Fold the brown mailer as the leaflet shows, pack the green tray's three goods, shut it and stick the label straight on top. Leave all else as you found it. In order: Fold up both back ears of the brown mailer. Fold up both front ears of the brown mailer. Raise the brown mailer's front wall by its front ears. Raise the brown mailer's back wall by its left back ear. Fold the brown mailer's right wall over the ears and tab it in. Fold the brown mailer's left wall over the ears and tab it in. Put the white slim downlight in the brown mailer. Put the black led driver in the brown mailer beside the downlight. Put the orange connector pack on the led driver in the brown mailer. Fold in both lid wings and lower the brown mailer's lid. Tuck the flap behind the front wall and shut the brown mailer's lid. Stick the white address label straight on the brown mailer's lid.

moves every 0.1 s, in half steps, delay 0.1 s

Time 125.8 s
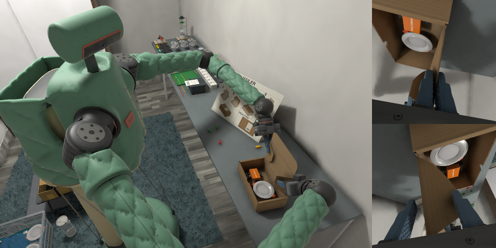C540 R594706397487569571401496486056e499665281 L589706438507570429599504514006e517652584

hold
hold
hold
R499500502500500500460
R499500502500500500460
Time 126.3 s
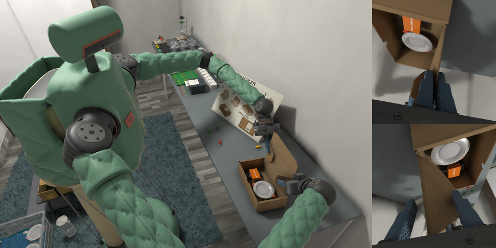C540 R594706398488569571401496486056e500665282 L589706438507570429599504514006e517652584

R499500502500500500460
R497500501500500500473
hold
hold
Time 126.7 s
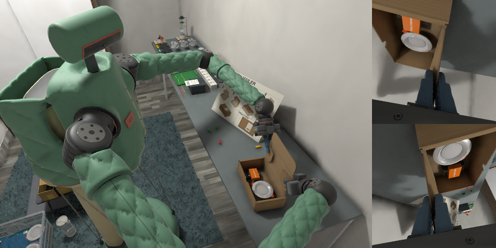C540 R594706398487569571401496485006e500665282 L589706438506570428599504512006e517653584

hold
hold
R495500503500504494500 L496502501502496494500
R491500503500504487500 L492502499502496488500
R485500501501504477500 L485504499503496480500e504486499
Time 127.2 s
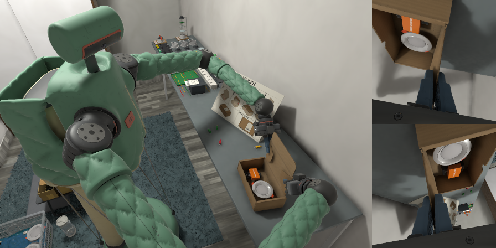C540 R594706398487569571401497485005e500665282 L589706438507570429599502512006e517652584

R480500502504504470500 L482504498503498472500e501486503
R477504501505504466500 L477506499505498466500
R477506499505502466500 L476508496505496466500
R477508501506502464500 L475510498505496466500
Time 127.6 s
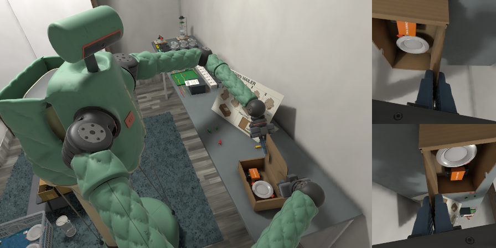C540 R591706397501569573402517486005e492666276 L585706438521569430598483512006e515650587

R477508501506502464500 L477510499503498465500
R477508501506502464500 L477512499503498465500
R479510499505502466500e465508480 L477512499503498467500
R479512499508502465500 L478516497503498467500
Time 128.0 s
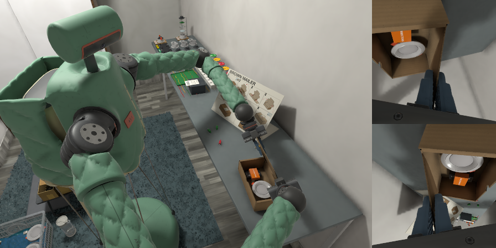C540 R586708397518563575410542486005e482668270 L581708437538564433590457511006e511655590

R481514500508502465500 L480516497501498466500
R481512500507502466500 L482516498501498466500
R483512501506502470500 L484516499502500469500
R487512502506502475500 L485514499500500475500
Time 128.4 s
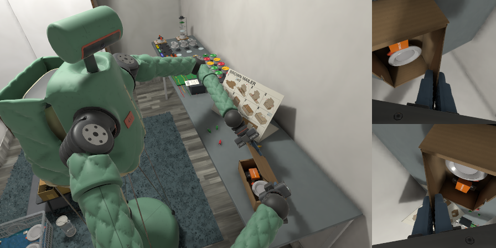C540 R582710396534554577424564488005e473670266 L577710436554554435576435509006e505668590

R491510503505502479500 L487512500498498480500
R492506504504502487500 L491510501498498487500
R495504503504502493500 L494506500498500493500
R497502503503502497500 L496504501
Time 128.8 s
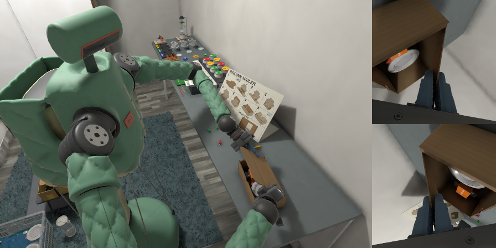C540 R580712396542546578435575490005e468672264 L574712436562546436565424507006e500676590

hold
hold
R499500504503502499540
R499500504503502499540
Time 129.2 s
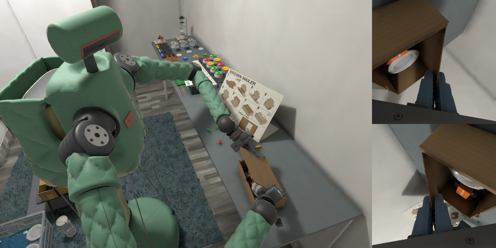C540 R580712396542546578436576490005e468673264 L574713436562546436564423507006e499677590

R499500504503502499540
R497500503502500501521
hold
hold
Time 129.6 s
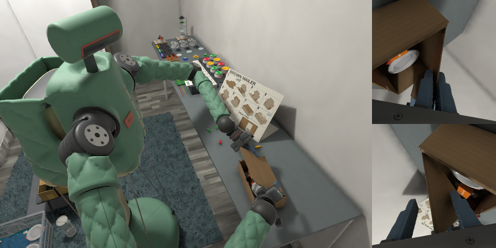C540 R580712396543545579436576491052e468673264 L574712436562546436564423507006e499677590

hold
hold
R495496490
R492490474
R488482454
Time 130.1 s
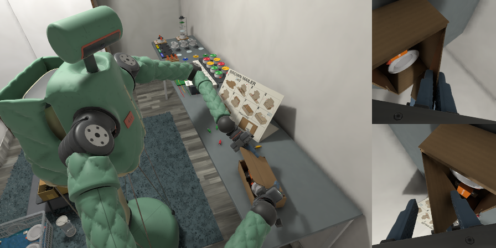C540 R579712395543545579436576491052e467672263 L574713436562546436564423507006e499677590

R482474439498502499500e469464473
R477462442490508505500
R474452458480512510500
R475444475472516514500
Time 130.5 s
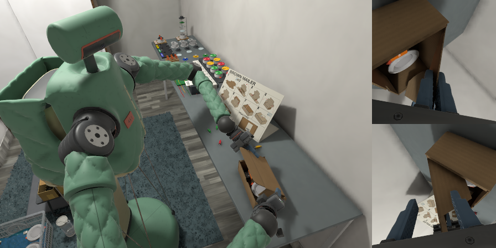C540 R576707383544547576435575491052e460664257 L574713436562546436564423507006e499677590

R474448489471518516500
R480452502471520516500
R489456515470520515500
R499464535470520515500
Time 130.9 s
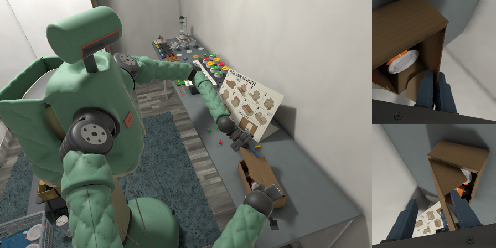C540 R571695379547566558426565486052e460654254 L574713436562546436564423508006e499677590

R507472555471518516500
R508478577470518515500 L497502501
R502484589472518514500
R490494598475516511500
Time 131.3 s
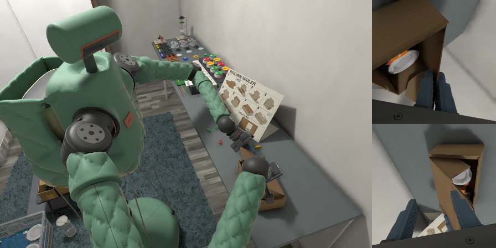C540 R573688390545582535417553484052e481657265 L574713436562546436564424507006e499677590

R480504603477514511500e622512602
R476508602480514510500e612508605
R475508599480512508500e603508608 Le508496494
R471516587484510509500e581510597
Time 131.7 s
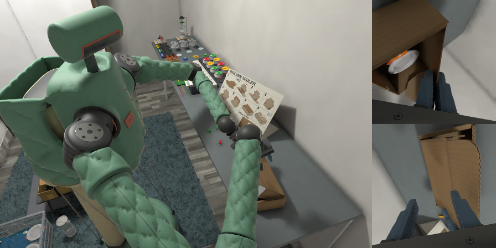C540 R570688411541590516411543486052e506660285 L574713436562546436564424507006e500677590

R471524562489508507500
R471530530
R473536506497500501500
R480542497
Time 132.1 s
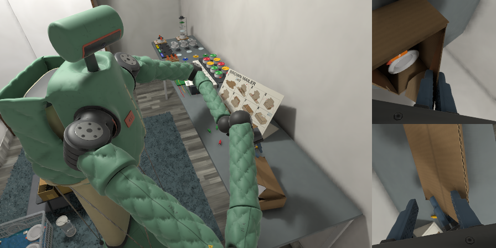C540 R564693425537593506408538488052e517663300 L574713436562546436564424507006e500677590

R485548499500500500500
R495552503
R503550505
R513546506
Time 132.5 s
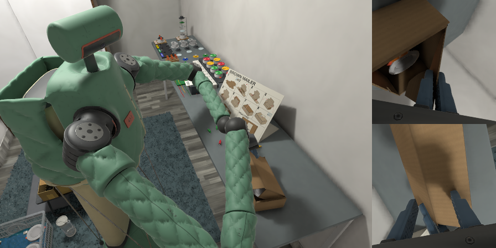C540 R561701424537593505408537487052e515667300 L574713436562546437564423507006e499677590

R519542506
R523534506
R521524505
R515516505
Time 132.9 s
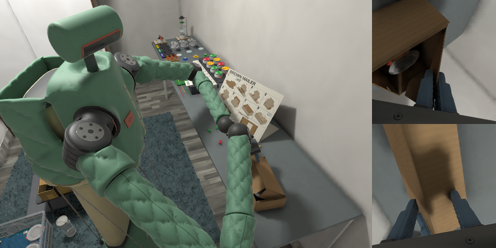C540 R565709425537593505408537487052e514671301 L574713436562546437564423507006e500677590

R509512503 L496498501496500499500
R506508502
hold
hold
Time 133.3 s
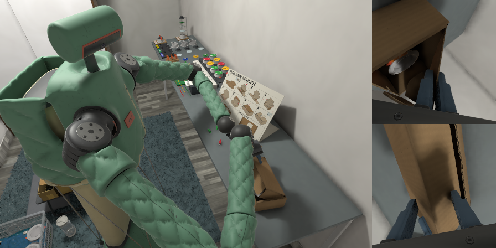C540 R567711425537593505408537487052e515671302 L574713436563546437564423507006e500677590

R503508503 L494500500497500497500
R505516504 L492504499497500491500
R503524503501498496500 L490510499498502482500
R499530504501498490500 L486514497499502477500
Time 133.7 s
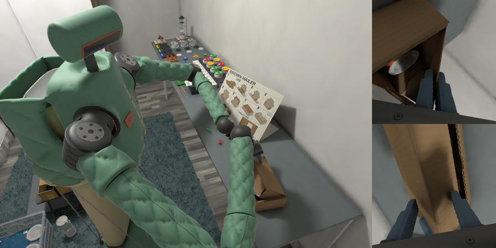C540 R568712425537593505408537487052e515672302 L574713436564544437561421507006e498679590

R493528502501500484500 L484516499500502475500
R489524501503500480500 L484516499499502477500e477540492
R490518499503500484500 L486514497500500481500e485530493
R494512500504500489500 L490512499500500487500e492520493
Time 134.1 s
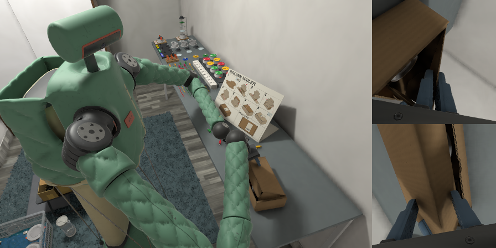C540 R567717425545589506412545487052e512675300 L573716436571533438545411505006e492689589

L494506500497502495500
hold
L495504503
hold
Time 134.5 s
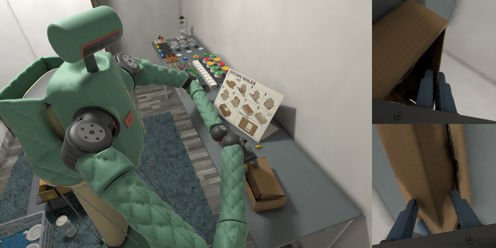C540 R566718425549587507414549488052e510677299 L572717436573529438540409504006e490692588

hold
Le517480499
Le531462502
Le537454502
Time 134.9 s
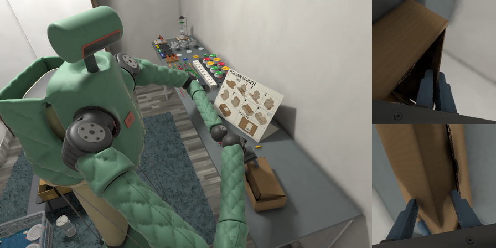C540 R566718425549587507414549488052e510677299 L572717436573529438540409504006e491691589

Le538452500
Le536452499
Le535454497
Le535452495
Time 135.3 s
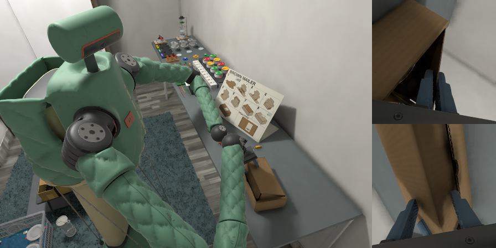C540 R566718425549587507414549488052e510677299 L572717436573529438540409505006e498681589

Le535452495
Le536452493
Le537450489
Le533452490
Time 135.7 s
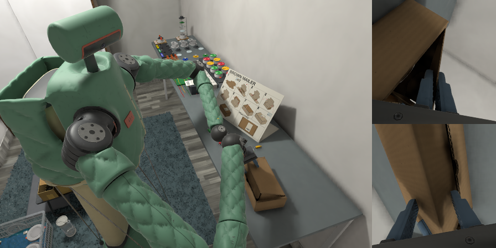C540 R566718425549587507414549488052e510677299 L572717436573529438540409505006e504672589

hold
hold
hold
R501500503501500498503 L496502501498500499530
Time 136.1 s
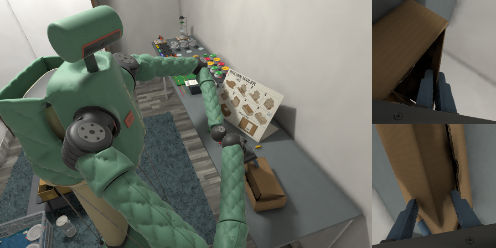C540 R566718425549587507414549488052e510677299 L572717436573529438540409504006e508666588

hold
hold
hold
hold
hold
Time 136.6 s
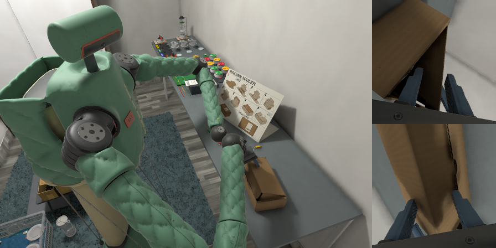C540 R566718425549587507414550488056e510677299 L571717435573529438540409505036e508667588

hold
hold
L494500513
L490498524e495482515
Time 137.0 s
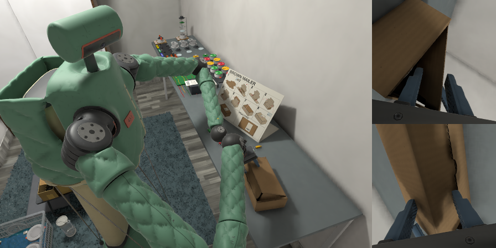C540 R566718425549587508414550488056e510677299 L571717435573529438540409505036e508667588

L484496541
L478492554
L471494575501500498500
R497504501 L464494589500500494500e432474564
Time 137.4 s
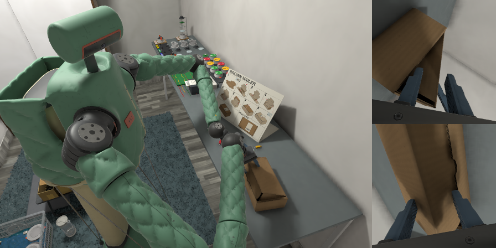C540 R566718425549587508414550488056e510677299 L569716443573529438540409505036e502664595

R496506501499498504500 L461494597501498492500
R492510497496498511500 L458496600503496491500
R489512496496500520500 L458496600503498491500
R489514496495500528500 L459496602501498490500e406466561
